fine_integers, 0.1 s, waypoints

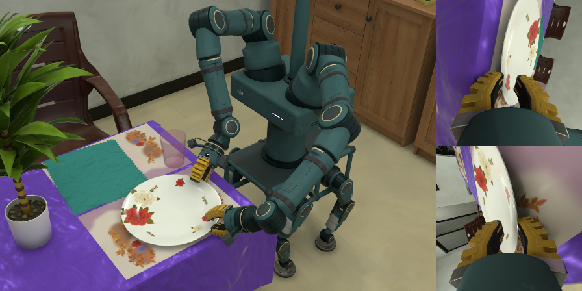R 593 180 38, 79 27 -56, -48 -30 -82, 22. L 663 363 38, 34 -80 -49, 7 -50 86, 22. Camera 1327 1264 1109, -49 -65 -58, -80 60 0
59285,18002,3751,-19281,11953,-7697,2202,66263,36325,3804,20797,2853,3195,2164

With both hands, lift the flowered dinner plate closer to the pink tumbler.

57785,17484,4253,-19271,11985,-7699,2000,65676,37860,4154,20816,2856,3180,2000
